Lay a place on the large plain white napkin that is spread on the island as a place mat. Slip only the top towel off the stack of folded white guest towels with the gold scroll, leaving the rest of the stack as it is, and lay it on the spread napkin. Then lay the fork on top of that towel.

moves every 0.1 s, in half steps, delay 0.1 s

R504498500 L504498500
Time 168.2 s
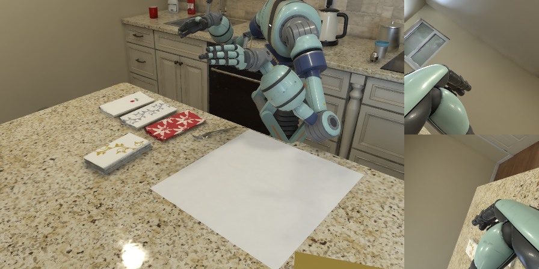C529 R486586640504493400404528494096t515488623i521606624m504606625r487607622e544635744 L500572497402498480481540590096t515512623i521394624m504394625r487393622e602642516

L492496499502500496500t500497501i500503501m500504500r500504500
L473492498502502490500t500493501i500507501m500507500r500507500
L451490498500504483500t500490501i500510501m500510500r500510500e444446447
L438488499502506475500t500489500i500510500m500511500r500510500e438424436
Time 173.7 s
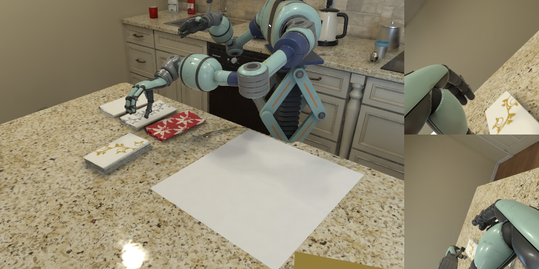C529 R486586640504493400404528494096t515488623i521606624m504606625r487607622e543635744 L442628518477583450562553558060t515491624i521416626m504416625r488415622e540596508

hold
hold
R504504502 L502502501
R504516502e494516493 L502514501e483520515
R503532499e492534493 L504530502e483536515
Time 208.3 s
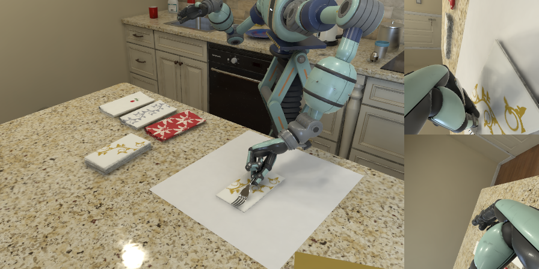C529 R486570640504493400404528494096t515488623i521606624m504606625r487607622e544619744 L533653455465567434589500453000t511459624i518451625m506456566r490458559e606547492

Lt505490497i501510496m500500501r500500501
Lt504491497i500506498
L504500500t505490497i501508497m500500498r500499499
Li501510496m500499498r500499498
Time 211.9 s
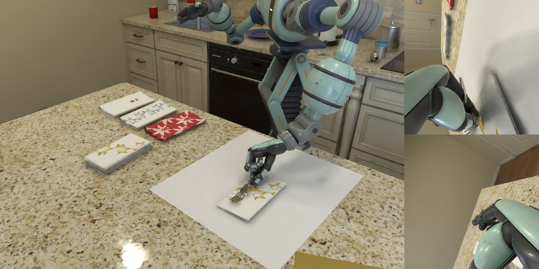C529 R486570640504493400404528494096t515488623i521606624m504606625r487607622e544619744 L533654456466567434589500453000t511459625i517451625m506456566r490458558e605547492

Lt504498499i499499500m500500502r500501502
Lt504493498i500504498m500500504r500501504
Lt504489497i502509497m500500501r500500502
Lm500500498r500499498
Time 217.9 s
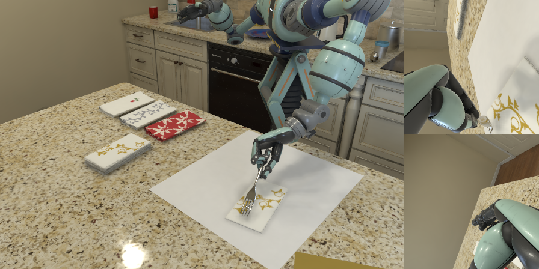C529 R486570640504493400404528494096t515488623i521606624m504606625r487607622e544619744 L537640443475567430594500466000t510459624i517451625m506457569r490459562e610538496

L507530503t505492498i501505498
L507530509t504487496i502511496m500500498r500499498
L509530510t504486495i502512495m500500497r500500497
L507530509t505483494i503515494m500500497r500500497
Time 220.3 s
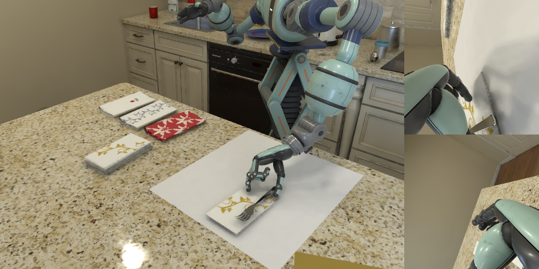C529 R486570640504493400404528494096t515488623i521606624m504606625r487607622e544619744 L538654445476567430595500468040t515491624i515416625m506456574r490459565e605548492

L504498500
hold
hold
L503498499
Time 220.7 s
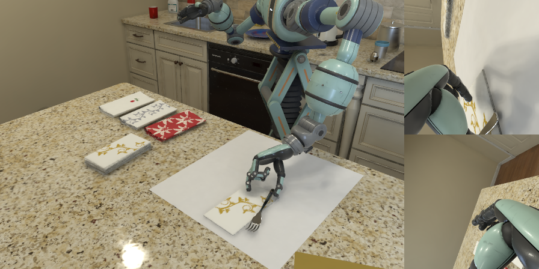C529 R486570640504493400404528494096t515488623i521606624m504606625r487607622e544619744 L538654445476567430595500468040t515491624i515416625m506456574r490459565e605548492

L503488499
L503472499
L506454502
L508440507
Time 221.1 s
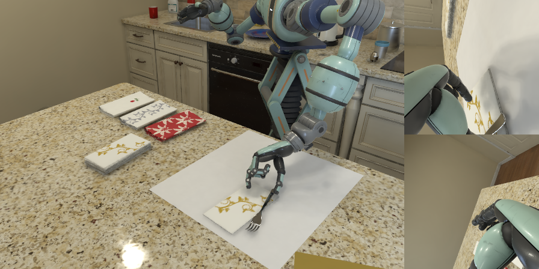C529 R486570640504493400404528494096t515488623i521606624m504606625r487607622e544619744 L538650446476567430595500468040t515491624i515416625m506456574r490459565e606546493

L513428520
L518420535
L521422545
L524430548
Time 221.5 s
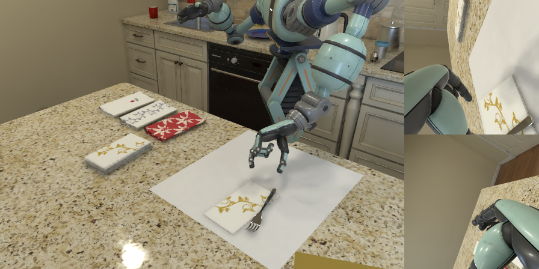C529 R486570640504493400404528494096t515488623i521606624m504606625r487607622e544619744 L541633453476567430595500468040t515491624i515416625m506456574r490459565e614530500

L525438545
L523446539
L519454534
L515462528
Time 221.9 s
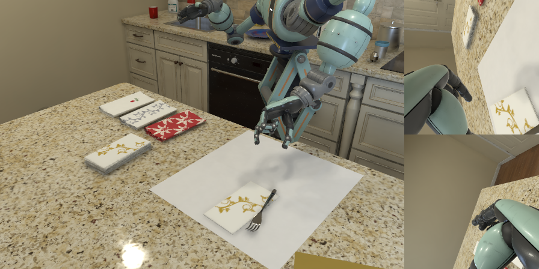C529 R486570640504493400404528494096t515488623i521606624m504606625r487607622e544619744 L544622462476567430595500468040t515491624i515416625m506456574r490459565e619519508

L510476517
L507490505
hold
hold
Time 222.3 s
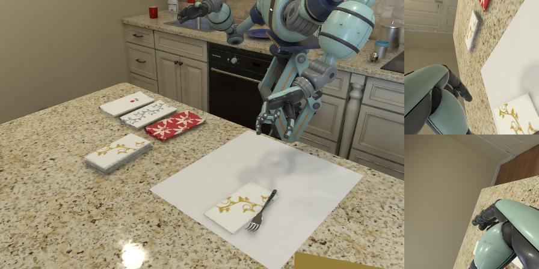C529 R486570641504493400404528494096t515488623i521606624m504606625r487607622e544619744 L545619464476567430595500468040t515491624i515416625m506456574r490459565e621517511

hold
hold
L507496499
hold
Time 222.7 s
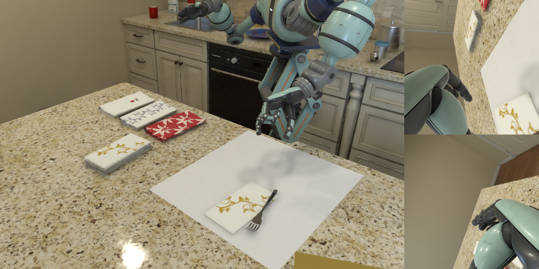C529 R486570640504493400404528494096t515488623i521606624m504606625r487607622e544619744 L545619464476567430595500468040t515491624i515416625m506456574r490459565e621517511

L508496497
hold
hold
hold
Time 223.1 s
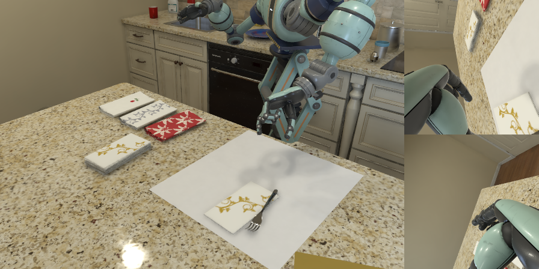C529 R486570640504493400404528494096t515488623i521606624m504606625r487607622e544619744 L546619464476567430595500468040t515491624i515416625m506456574r490459565e622517511

hold
hold
hold
hold
hold
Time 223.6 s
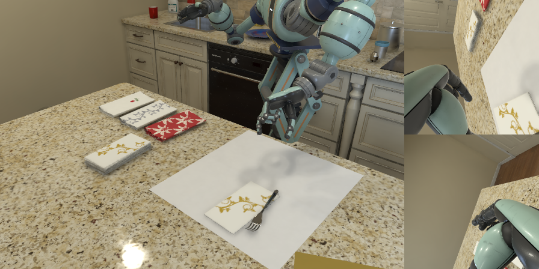C529 R486570640504493400404528494096t515488623i521606624m504606625r487607622e544619744 L546619464476567430595500468040t515491624i515416625m506456574r490459565e622517511

hold
hold
hold
hold
hold
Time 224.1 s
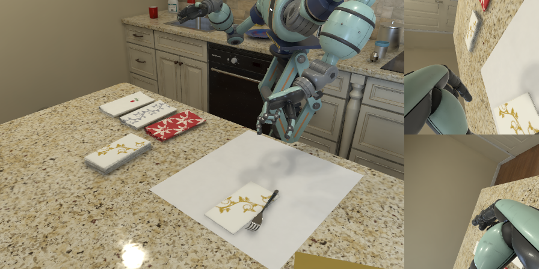C529 R486570640504493400404528494096t515488623i521606624m504606625r487607622e544619744 L546619464476567430595500468040t515491624i515416625m506456574r490459565e622517511

hold
hold
hold
hold
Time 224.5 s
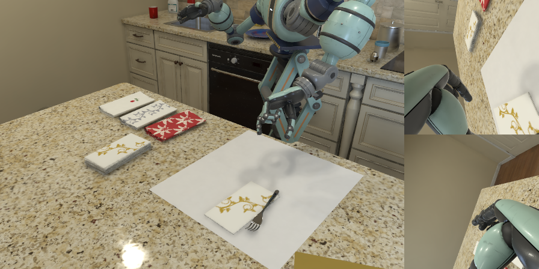C529 R486570640504493400404528494096t515488623i521606624m504606625r487607622e544619744 L546619464476567430595500468040t515491624i515416625m506456574r490459565e622517511

hold
hold
hold
hold
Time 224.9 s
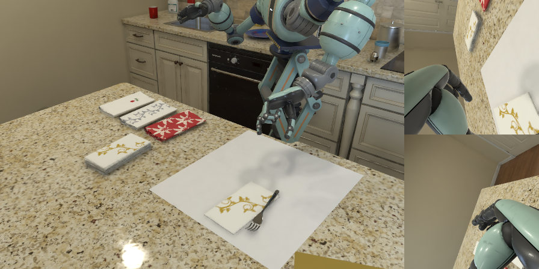C529 R486570640504493400404528494096t515488623i521606624m504606625r487607622e544619744 L546619464476567430595500468040t515491624i515416625m506456574r490459565e622517511

hold
hold
hold
hold
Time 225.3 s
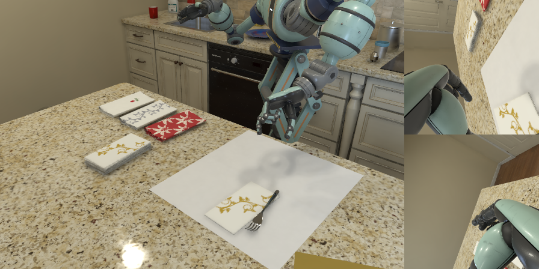C529 R486570640504493400404528494096t515488623i521606624m504606625r487607622e544619744 L546619464476567430595500468040t515491624i515416625m506456574r490459565e622517511

hold
hold
hold
hold
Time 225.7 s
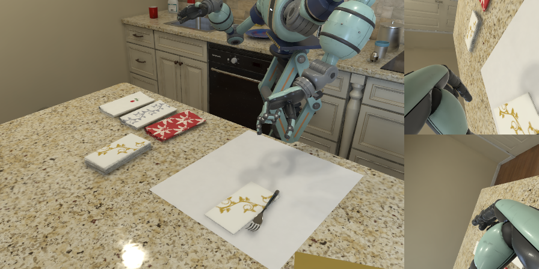C529 R486570640504493400404528494096t515488623i521606624m504606625r487607622e544619744 L546619464476567430595500468040t515491624i515416625m506456574r490459565e622517511

hold
hold
hold
hold
hold
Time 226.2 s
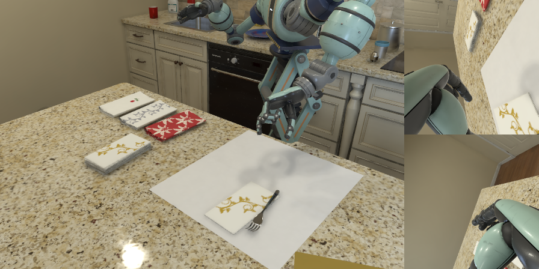C529 R486570640504493400404528494096t515488623i521606624m504606625r487607622e544619744 L546619464476567430595500468040t515491624i515416625m506456574r490459565e622517511

hold
hold
hold
hold
hold
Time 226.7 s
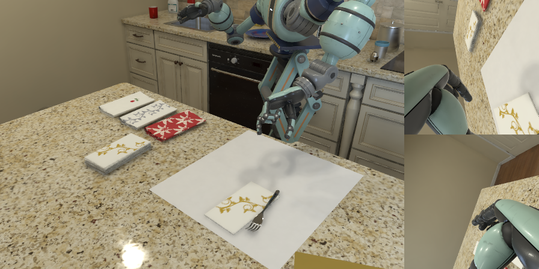C529 R486570640504493400404528494096t515488623i521606624m504606625r487607622e544619744 L546619464476567430595500468040t515491624i515416625m506456574r490459565e622517511

L501510481497502503500t500497500i500502500e470516477
L495522464493504506500t500494500i500506500
L494536446491508507500t500491500i500509500
L491540436489510511500t500489500i500510500
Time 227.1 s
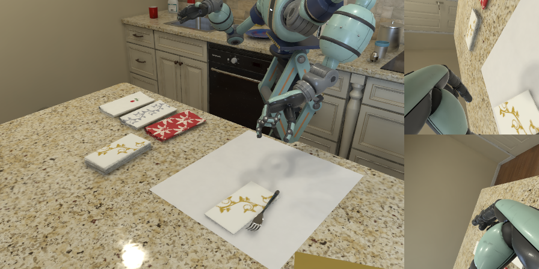C529 R486571641504493400404528494096t515488623i521606624m504606625r487607622e544619744 L545621461474565429594501466036t515488624i515418625m506456574r490459565e620520508

L492544430490512513500t500490500i500511500
L490544429490514513500t500491500i500511500
L490544429495516513500t500492500i500505500
L487546430500516511500t500497500i500504500
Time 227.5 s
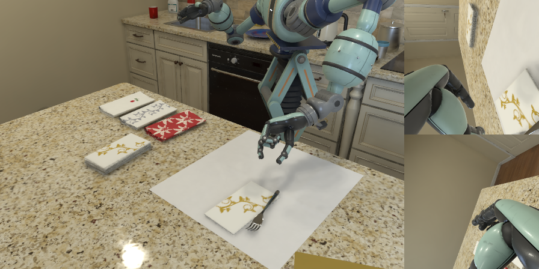C529 R486570640504493400404528494096t515488623i521606624m504606625r487607622e544619744 L541630447462558427591506458017t515476624i515432626m506456574r490459565e617533500

L488546435506514507500i500501500
L487546441509512504500t500496499i500507499
L490544451510510502500t500499500i500501500
L492540462509508499500t500497499i500503499
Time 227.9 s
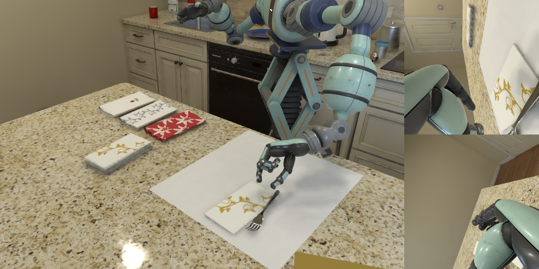C529 R486570640504493400404528494096t515488623i521606624m504606625r487607622e544619744 L538639433451558434585513449011t515472624i515436625m506456574r490459565e607548493

L493534474504506500500t500500501i500498500
L496530483503504499500
L499520493t500501500
hold
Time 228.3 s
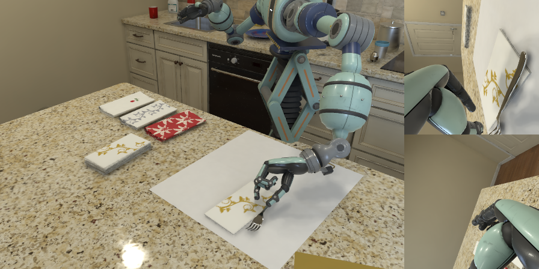C529 R486570640504493400404528494096t515488623i521606624m504606625r487607622e544619744 L535648427448561440582515445009t515471625i516437625m506456574r490459565e600560490

hold
hold
hold
hold
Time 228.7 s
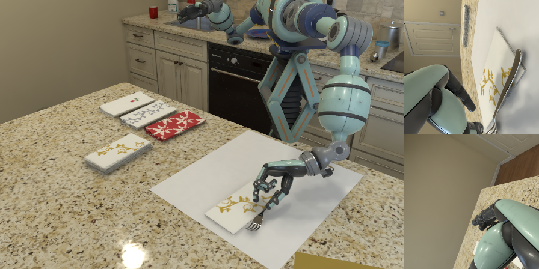C529 R486570640504493400404528494096t515488623i521606624m504606625r487607622e544619744 L535648427448561440582515445010t515471624i516436625m506456574r490459565e600560490

L502500501
L501502503
hold
L501500503
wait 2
L506514500500496500500
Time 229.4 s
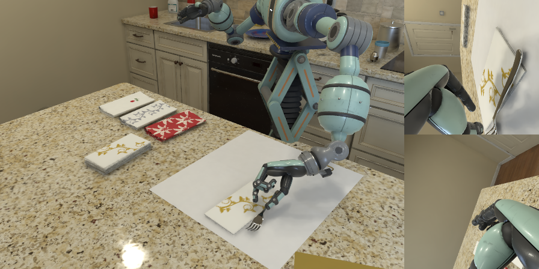C529 R486570640504493400404528494096t515488623i521606624m504606625r487607622e544619744 L535648427448561440582515445010t515471624i516436625m506456574r490459565e600560490

L512528498500492500500
L509532499
L506526500
L503522503
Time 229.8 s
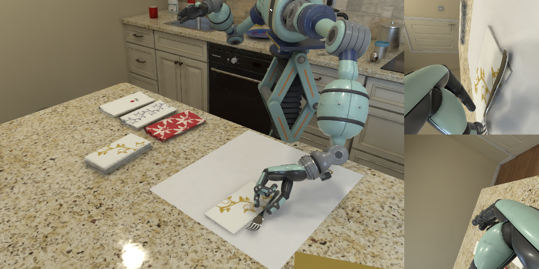C529 R486570640504493400404528494096t515488623i521606624m504606625r487607622e544619744 L536653426451561438584515448010t515471624i516436625m506456574r490459565e599563490

L504516502
hold
hold
L502500501
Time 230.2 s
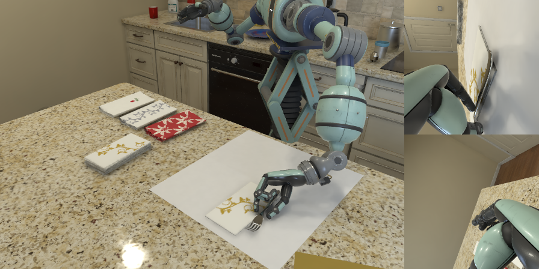C529 R486570640504493400404528494096t515488623i521606624m504606625r487607622e544619744 L536656427451561438584515448010t515471624i516436625m506456574r490459565e598566490

hold
hold
hold
hold
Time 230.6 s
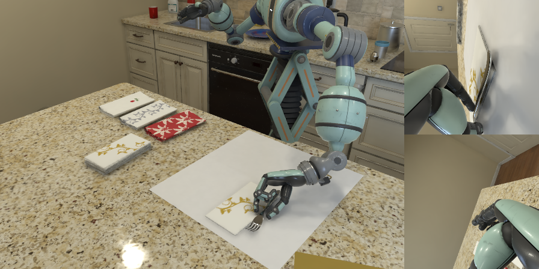C529 R486570640504493400404528494096t515488623i521606624m504606625r487607622e544619744 L536656426451561438584515448010t515471624i516436625m506456574r490459565e598566490

Lt500499500i500501500
Lt500496500i500503500
hold
L504500502t500496500i500504500
Lt500497500i500504500
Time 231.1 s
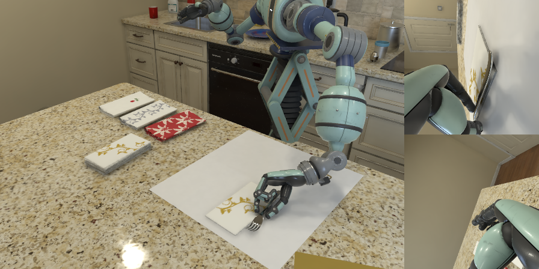C529 R486570640504493400404528494096t515488623i521606624m504606625r487607622e544619744 L536656426451561438584515448005t515468624i516439625m506456574r490459565e598566490

Lt500497500i500504500
Lt500497500i501504500
Lt500497500i501504500
Lt500496500i501504500
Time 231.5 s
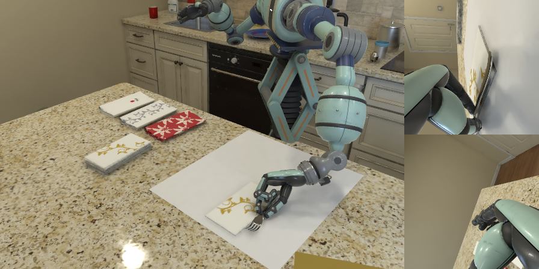C529 R486570640504493400404528494096t515488623i521606624m504606625r487607622e544619744 L536656427451561438584515448000t515465624i516443625m506456574r490459565e598566490

Lt500499500i500501500
Lt500496498i500504498m500500498r500500499
Lm500500497r500500497
Lt501494498i501506498m500500497
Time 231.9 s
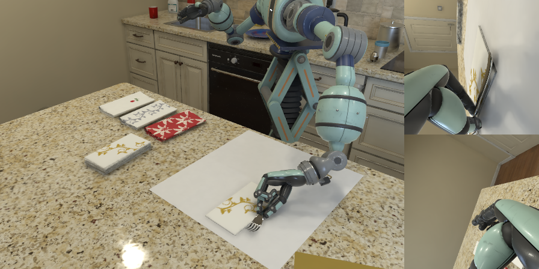C529 R486570640504493400404528494096t515488623i521606624m504606625r487607622e544619744 L536656427451561438584515448000t515464624i516445626m506456574r490459565e598566490

Lm500500497r500500497
Lm500500497r500500497
Lm500500497
Lm500500497r500499498
